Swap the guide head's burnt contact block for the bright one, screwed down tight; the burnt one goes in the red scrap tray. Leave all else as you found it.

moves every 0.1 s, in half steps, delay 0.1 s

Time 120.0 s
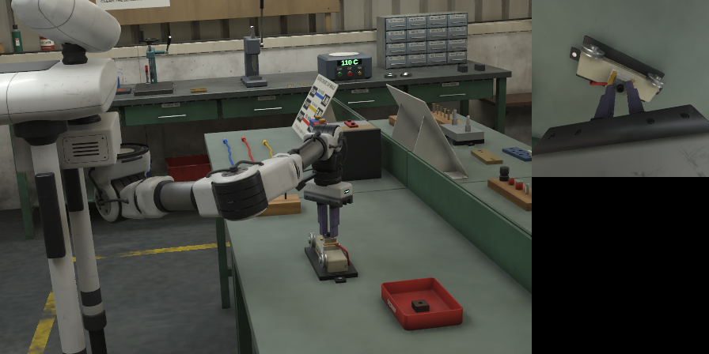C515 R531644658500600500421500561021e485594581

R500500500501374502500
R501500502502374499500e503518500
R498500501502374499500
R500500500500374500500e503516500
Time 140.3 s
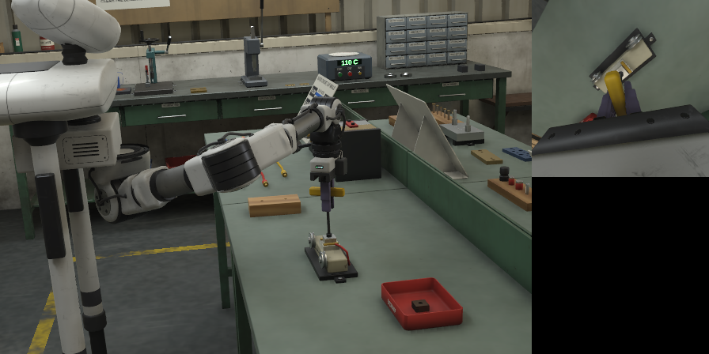C515 R531628658500600500534500594015e482580583

R484480571500494500500e525482545
R479488596500492500500e536482564
R476494612500488500500e542486577
R474500618500484500500e544492586
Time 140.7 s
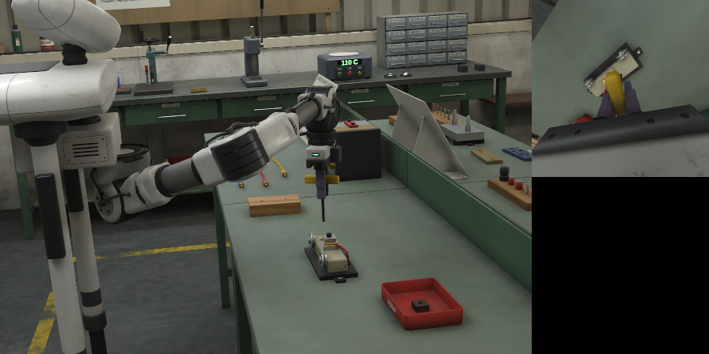C515 R528624671500600500530500596015e487576592

R473504620500484500500e541496589
R473506620502484499500e536500592
R473508617502484499500e532502596
R474508618502484499500e527504600
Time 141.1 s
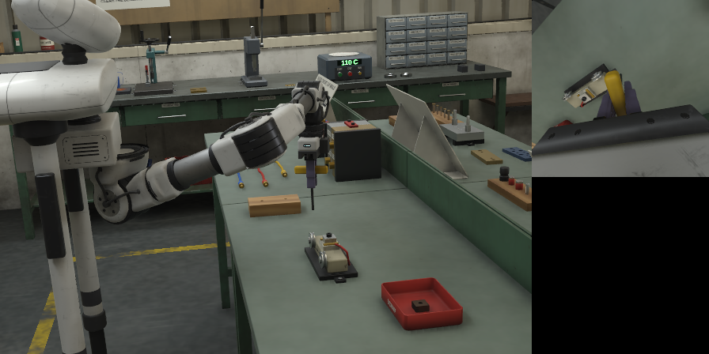C515 R522624696500600499519501598015e495575610

R473510620500484500500e522506604
R473512620500484500500e516508606
R473512617500484500500e509510607
R473514617502484499500e503514610
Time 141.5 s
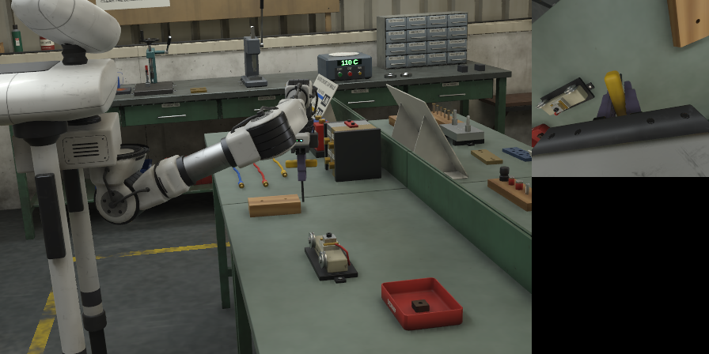C515 R517626720500600499508501600015e500576632

R473516617502484499500e496516610
R474518618502484499500e489518611
R475520616502486499500e482520612
R477520606502490499500e477522603
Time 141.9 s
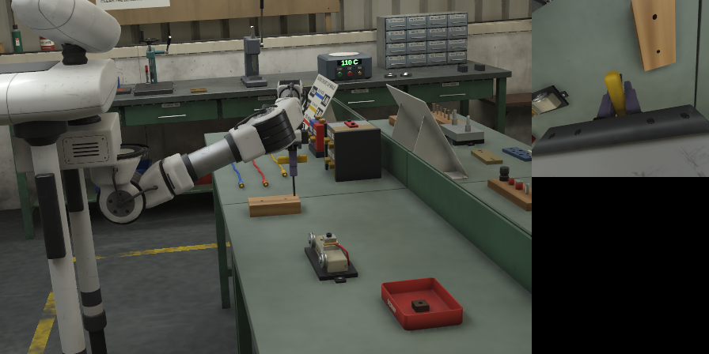C515 R511629744500600499496501600015e499579655

R481520589502492499500e476520586
R488518563e481516561
R493516538e488512539
R497510518e494508515
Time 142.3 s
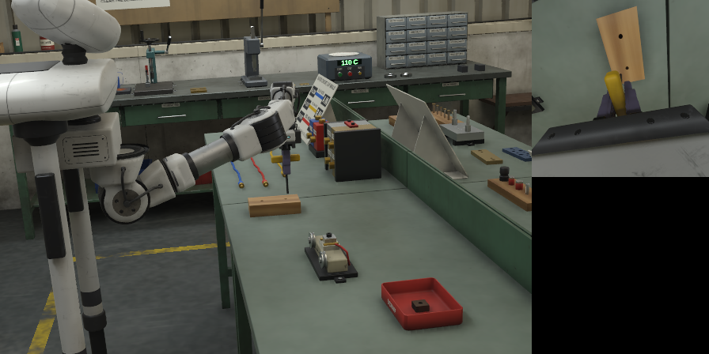C515 R507633761500600500490500600015e495583673

Re498502504
hold
hold
hold
hold
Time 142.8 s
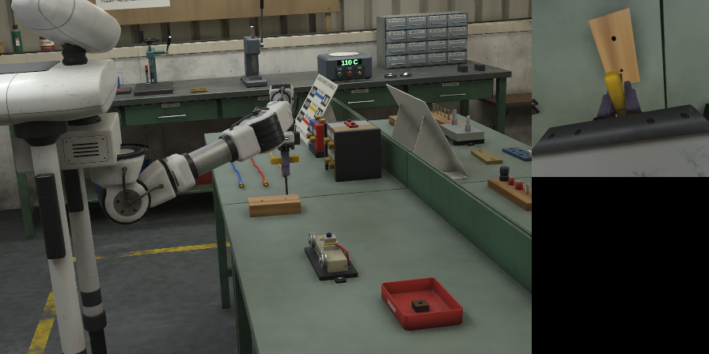C515 R507635765501600500490500600015e494584675

hold
R498502501
R496506501
R494508502
R494510502
R497510503
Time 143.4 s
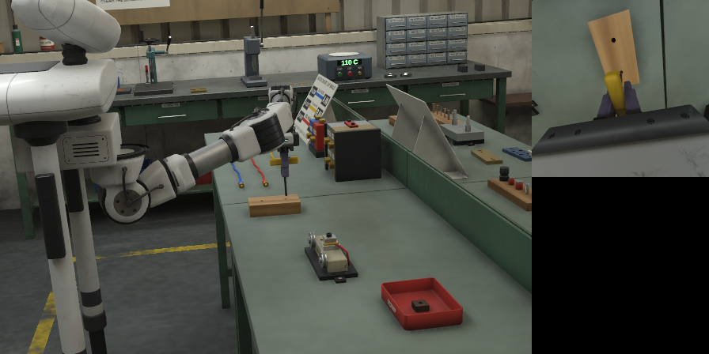C515 R506636765501600500490500600015e494585675

R498512501
R500510500
R500512500
R500512500
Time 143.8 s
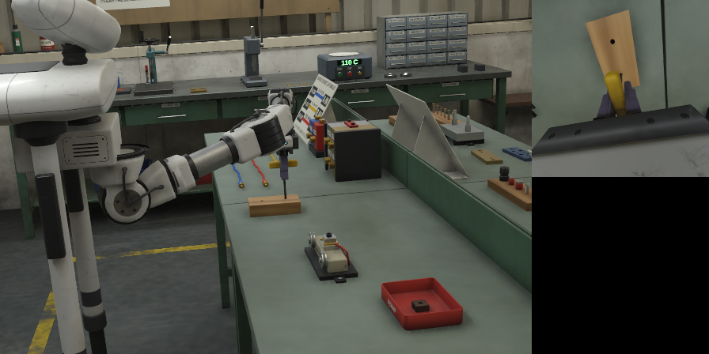C515 R506638765500600500490500600015e494586676

R500512500
R500512500
R500512500
R500512500
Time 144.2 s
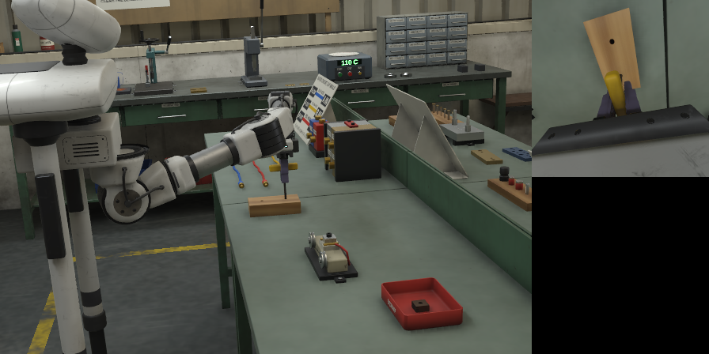C515 R506640765501600500490500600015e495587676

R500512500
R499512498
R499512498
R500512500
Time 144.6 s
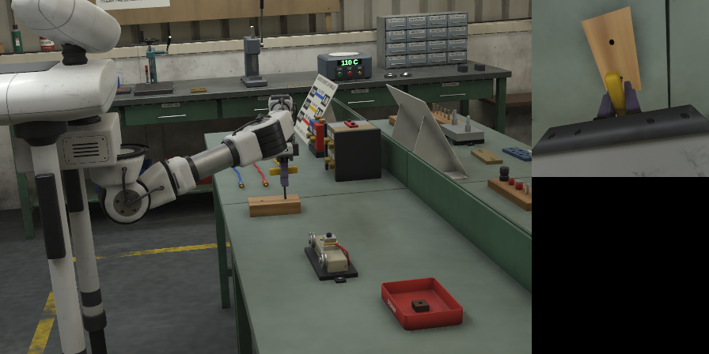C515 R505643765501600500490500600015e495589675

R500512500498500501500
R500510500
R500506500
hold
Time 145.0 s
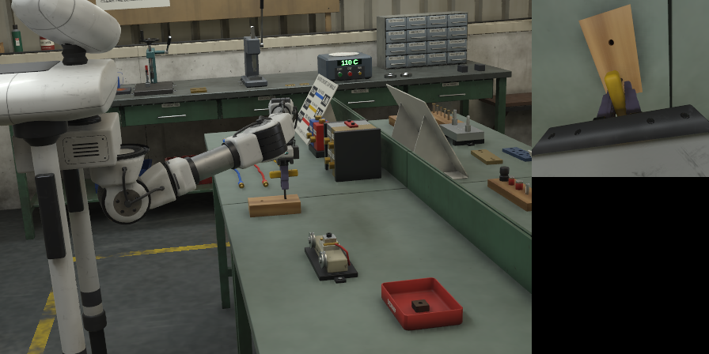C515 R506645765500600500490500600015e496590676

hold
R500500500500500500519
hold
hold
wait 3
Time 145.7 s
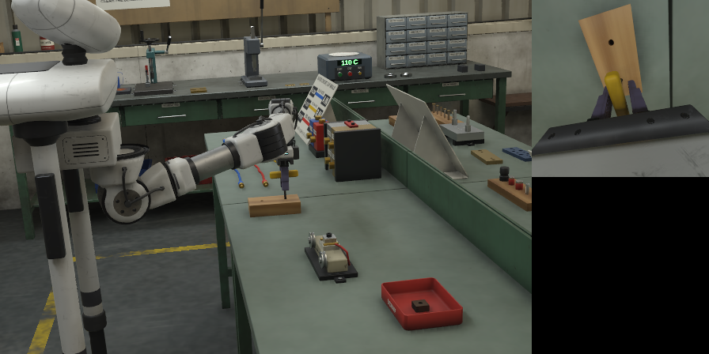C515 R506646765500600500490500600034e496590676

hold
hold
hold
R500482500e496484498
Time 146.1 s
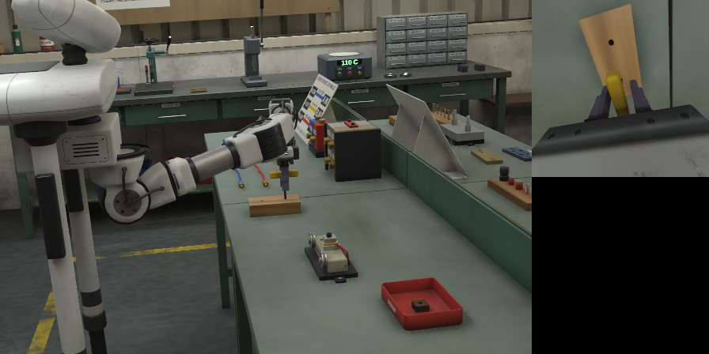C515 R506646765500600500490500600034e496590676

R500460500
R500434500
R497418497500500500516
R490412485e491454489
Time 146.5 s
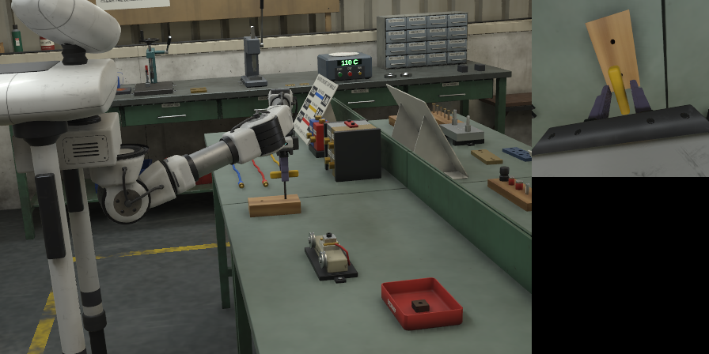C515 R506636765500600500490500600034e494586676

R477414470500500500532e497452471
R465434449e506456448
R458458438500500500536e513466434
R464480444e512478443
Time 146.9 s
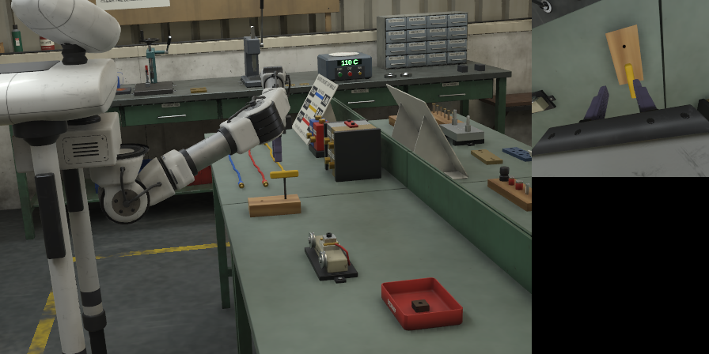C515 R500621758501600500490500600051e494577670

R473492462e508488459
R486500480
hold
hold
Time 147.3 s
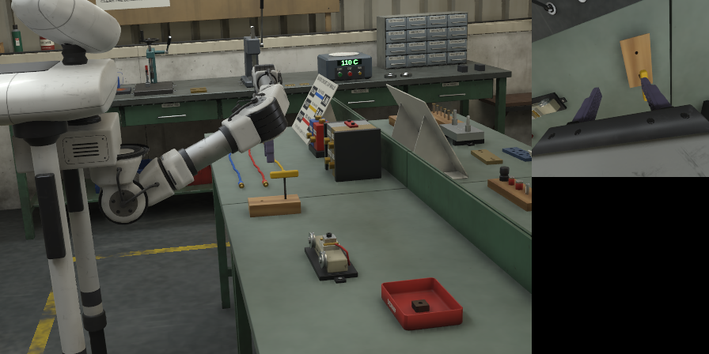C515 R496619751501600500490500600070e496574661

hold
hold
hold
hold
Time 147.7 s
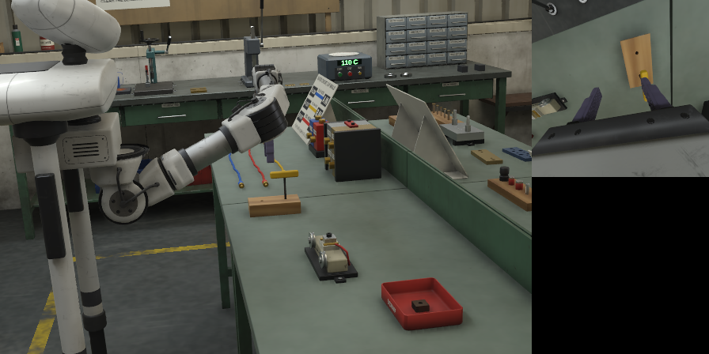C515 R496619751500600500490500600070e496574661

hold
hold
hold
hold
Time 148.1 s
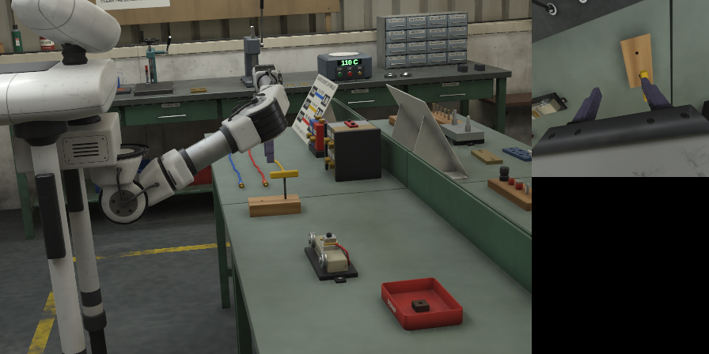C515 R496619751500600500490500600070e496574661

done
